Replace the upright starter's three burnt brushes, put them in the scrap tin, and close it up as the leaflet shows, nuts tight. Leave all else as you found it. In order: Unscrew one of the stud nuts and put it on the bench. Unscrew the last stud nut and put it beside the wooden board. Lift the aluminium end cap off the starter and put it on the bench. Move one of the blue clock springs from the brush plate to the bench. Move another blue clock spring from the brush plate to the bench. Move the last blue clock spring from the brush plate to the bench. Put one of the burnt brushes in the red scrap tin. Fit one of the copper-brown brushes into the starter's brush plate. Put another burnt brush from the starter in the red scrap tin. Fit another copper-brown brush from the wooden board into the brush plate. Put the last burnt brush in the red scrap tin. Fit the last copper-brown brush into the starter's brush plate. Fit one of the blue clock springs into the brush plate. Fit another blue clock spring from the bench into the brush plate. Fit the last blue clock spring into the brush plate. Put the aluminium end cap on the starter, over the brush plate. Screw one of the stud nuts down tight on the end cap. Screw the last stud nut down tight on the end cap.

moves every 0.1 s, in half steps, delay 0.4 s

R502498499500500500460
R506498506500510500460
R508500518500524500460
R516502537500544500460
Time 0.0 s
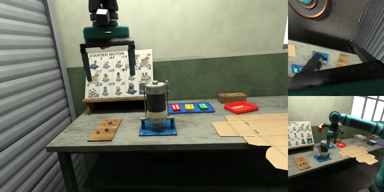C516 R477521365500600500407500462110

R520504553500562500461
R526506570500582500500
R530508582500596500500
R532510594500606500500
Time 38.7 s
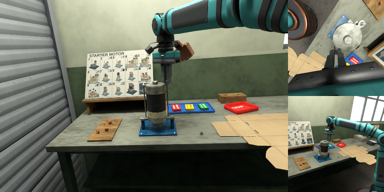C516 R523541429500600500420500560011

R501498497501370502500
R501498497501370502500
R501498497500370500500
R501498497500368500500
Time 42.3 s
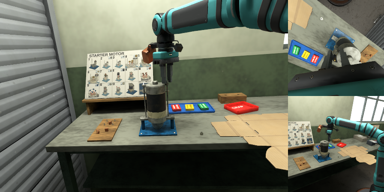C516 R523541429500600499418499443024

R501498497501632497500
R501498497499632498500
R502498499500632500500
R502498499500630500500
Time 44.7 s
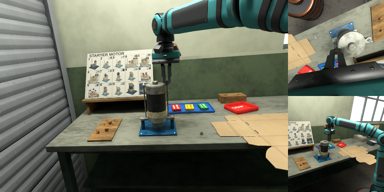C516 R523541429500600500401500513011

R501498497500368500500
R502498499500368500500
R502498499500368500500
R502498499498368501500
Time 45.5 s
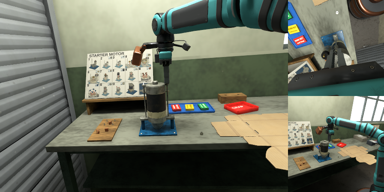C516 R523541429500600500504500400011

R502498499500368500500
R502498499500368500500
R502498499500382500500
R502498499500422500500
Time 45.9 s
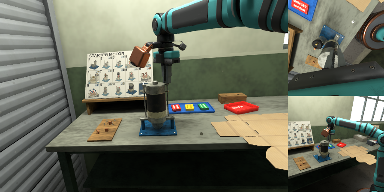C516 R523541429500600500568500427011

hold
hold
hold
R502498499500546500513
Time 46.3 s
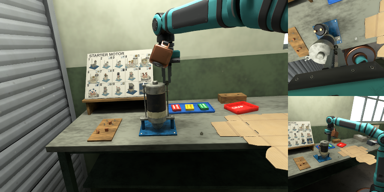C516 R523541429500600500600500495011

R502498499500592500500
R501498497500626500500
R501496497500632500500
R501496497500632500500
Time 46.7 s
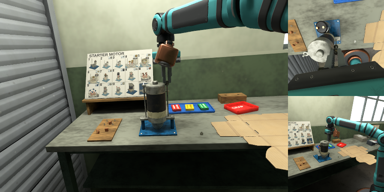C516 R523541429500600500600500498019

R501498497500632500500
R499498498500632500500
R501498497500632500500
R501496497500630500500
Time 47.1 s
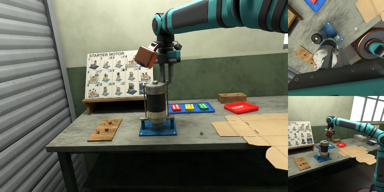C516 R523541429500600500576500435024

R501498497502630499500
R501498497502632499500
R501498497502632499500
R501498497500632500500
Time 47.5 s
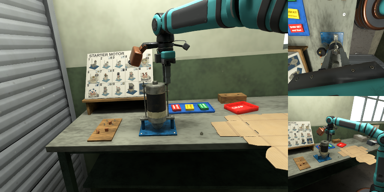C516 R523541429500600499504499400024

R501498497500630500500
R500498500500632500500
R500496500502632499500
R502496499502632499500
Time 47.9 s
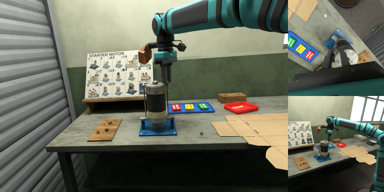C516 R523541429500600499431500428024

R501498497502630499500
R501498497500630500500
R499498498499632498500
R499498498499632498500
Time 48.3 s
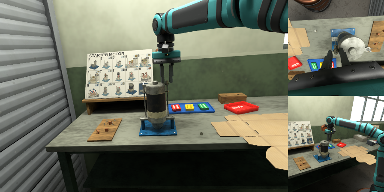C516 R523541429499600500400499501024

R501498497499632498500
R501498497500632500500
R502498499500632500500
R502498499500632500500
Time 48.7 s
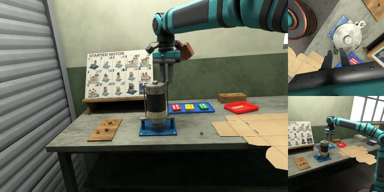C516 R523541429500600500440500580024

R502498499500630500476
R501496497498574501500
R499496498498486501500
R499496498500410500500
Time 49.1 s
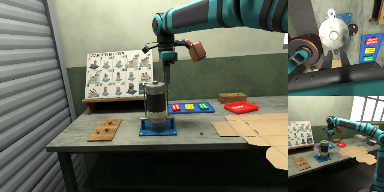C516 R523541429500600500507500600024

R500496500500374500500
R499496498500366500500
R499496498500366500500
R499496498501368502500
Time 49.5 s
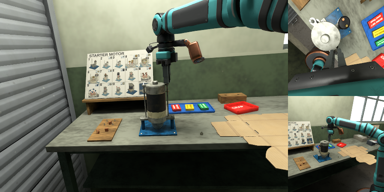C516 R523541429500600500538501593011

R501496497501368502500
R501496497501368502500
R501496497501368502500
R501496497501368502500
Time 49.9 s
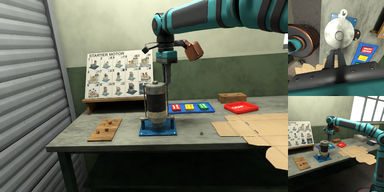C516 R523541429500600499450501587011

R501496497501368502500
R501496497501368502500
R501496497501368502500
R501496497501368502500
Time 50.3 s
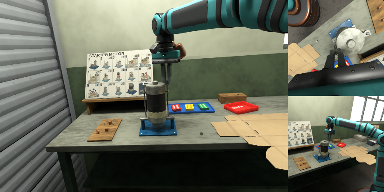C516 R523541429500600500403501523011

R501496497498368501500
R501496497498370501500
R501496497498370501500
R501496497498370501500
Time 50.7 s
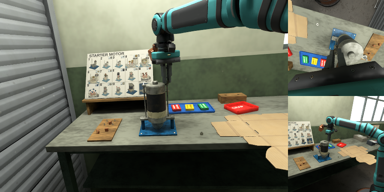C516 R523541429500600500417500444011

R502496499498368501500
R502496499498368501500
R502496499500368500500
R502496499500368500500
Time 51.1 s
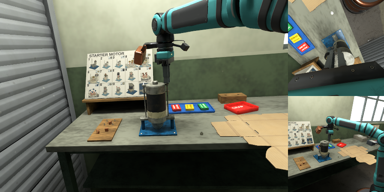C516 R523541429500600500473500404011

R502496499500368500500
R502496499500368500500
R502496499500368500500
R502496499500382500500
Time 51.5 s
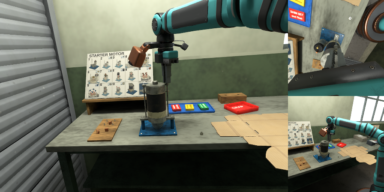C516 R523541429500600500560500420011

R502496499500424500500
R502496499500466500500
hold
hold
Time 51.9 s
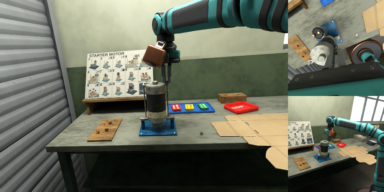C516 R523541429500600500598500479011

R502496499500546500513
R502496499500592500500
R500498500500626500500
R499498498500632500500
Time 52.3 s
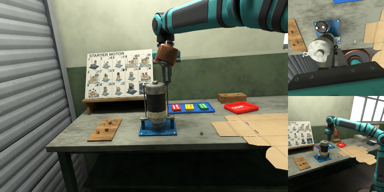C516 R523541429500600500600500503011

R501498497500632500500
R501498497500632500500
R501498497500630500500
R501498497500630500500
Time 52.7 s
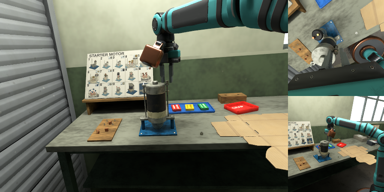C516 R523541429500600500588500452024

R501498497500632500500
R501498497502632499500
R501498497502632499500
R501498497502632499500
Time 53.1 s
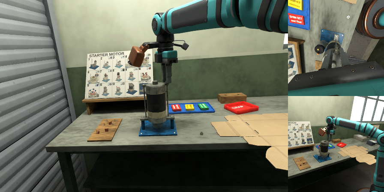C516 R523541429500600499525499403024

R501496497500632500500
R502498499500632500500
R502498499502630499500
R502498499502630499500
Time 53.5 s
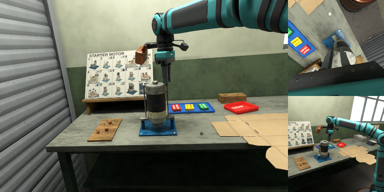C516 R523541429500600499447499415024

R501496497502630499500
R499496498500632500500
R499498498500632500500
R499498498499632498500
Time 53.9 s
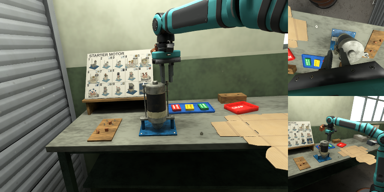C516 R523541429500600499402500481024

R501498497499632498500
R501498497499632498500
R501498497500632500500
R501498497500630500500
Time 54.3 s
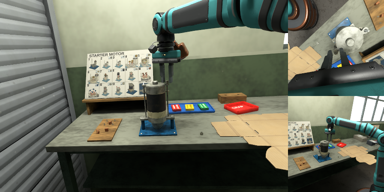C516 R523541429499600500419499558024

R502498499500630500500
R500498500500630500476
R500498500500576500500
R499498498498488501500
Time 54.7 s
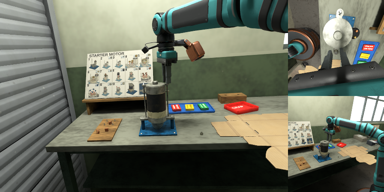C516 R523541429500600500487500599024

R502496499498410501500
R502496499500374500500
R502498499500366500500
R501498497502366499500
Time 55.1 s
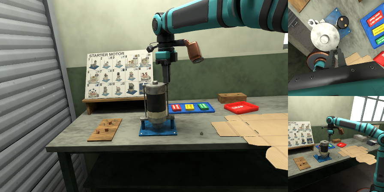C516 R523541429500600500549500587011

R501496497502368499500
R501496497501368502500
R501496497501368502500
R501496497501368502500
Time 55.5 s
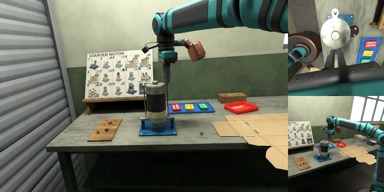C516 R523541429500600499468501595011

R501498497501368502500
R501498497501368502500
R501498497501370502500
R501498497501370502500
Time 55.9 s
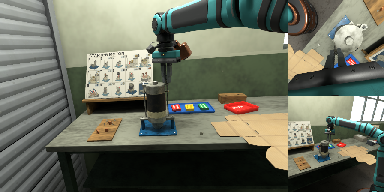C516 R523541429500600499409500542011

R501496497501370502500
R502496499500368500500
R502496499500368500500
R502496499498368501500
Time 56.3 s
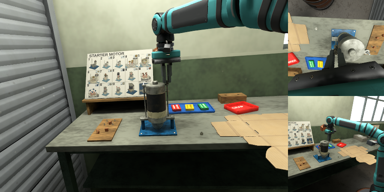C516 R523541429500600500407500463011

R501496497498368501500
R501498497498368501500
R501498497500368500500
R502498499500368500500
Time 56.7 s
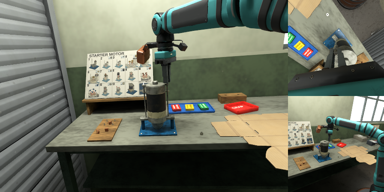C516 R523541429500600500454500411011

R502496499500370500500
R502496499498370501500
R502496499500368500500
R502498499500368500500
